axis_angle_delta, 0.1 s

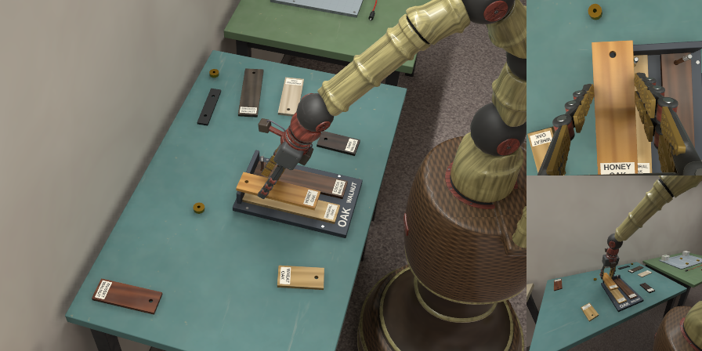R 580 61 127, 37 -8 -92, -30 -95 -4, 56. Base. Camera 580 1215 1487, 1 -65 -76, -100 0 -1

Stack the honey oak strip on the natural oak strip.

position: -1.1 -3.0 -0.5; rotation: -0.81 0.55 -0.22 0.2; gripper: 4.7
